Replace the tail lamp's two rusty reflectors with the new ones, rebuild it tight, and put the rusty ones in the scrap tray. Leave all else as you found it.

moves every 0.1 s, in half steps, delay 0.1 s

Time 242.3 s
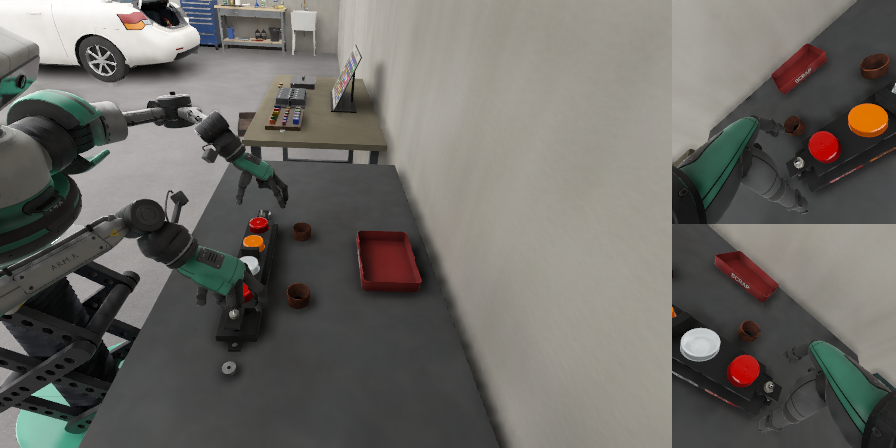C536 R457625357501600500600499501096t516490623i523602626m506604625r490540566l479539560e383579286 L457624445500600500400500499096t515512623i524394624m506394625r490459566l479461559e383589514

Rm500502500
hold
R500500498t500503501i501500500m500497500 L500500502t500492502i500507501m500503500
R500500490t500509502i501494500m500491500 L500500510t500486502i500512501m500509500
R499498480t500511502i501491500m500488500 L499500520t500484501i500514501m500512500
R500498466t500512501m500488500 L499500532t500488500i500512500m500512500
R500500456t500510500i500492499m500488500 L498500540t500491500i500512500m500512500
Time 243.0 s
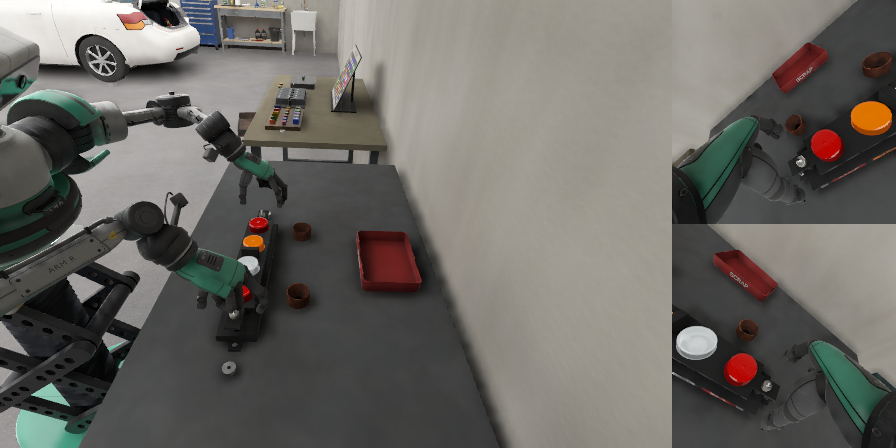C536 R457625354500600500600499501083t515497625i524593626m506596625r490540566l479539560e381580284 L457624448500600500400500499077t515498625i524408626m506404625r490459566l479461559e381589516

R501502446t500508499i500491499m500488500 L498502550t500489500i500511500m500512500
R501508442t500508500i500490500m500488500 L499508554t500487500i500512500m500512500
R501520444t500510500i500488500m500488500 L500522552t500489500i500512500m500512500
R502532452t500511500i500488500m500488500 L498534544t500491500i500511500m500512500
R501540468t500509500i500488500m500489500 L499540530t500492500i500506500m500511500
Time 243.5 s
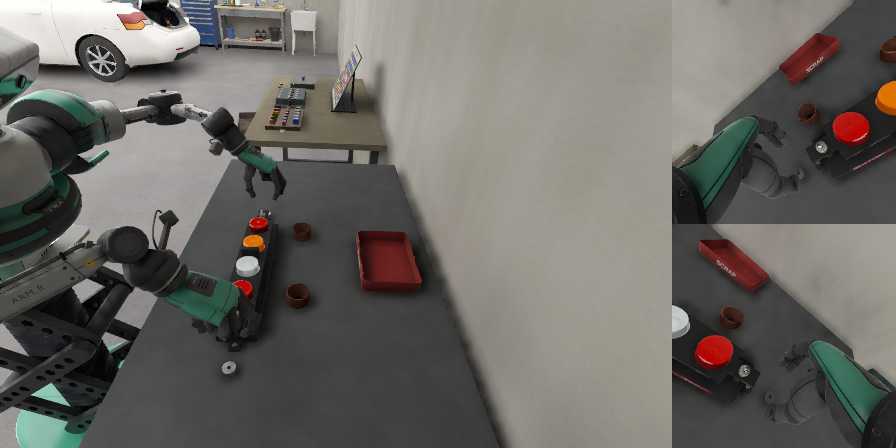C536 R457628340501600500600499501051t515512625i524578626m506577625r490540566l479539560e372582279 L456627460500600500400500499042t515482625i524427626m506423625r490459566l479461559e372589521

R501542482t500509500i500495500m500495500 L499540518t500497500i500503500m500505500
R500536492t500500499i500499500 L500534508m501500500
R500526498t500504499i500497499m500497499r500500498l500500498 L500524502t501497499i500503499m500502499r500500499l500500499
R500512500i500498500m500499500r499500500l501500500 Lt500499500i500501500m500501500r500501500l500500501
Rt500504500 Lt500499500i500499500m500502500
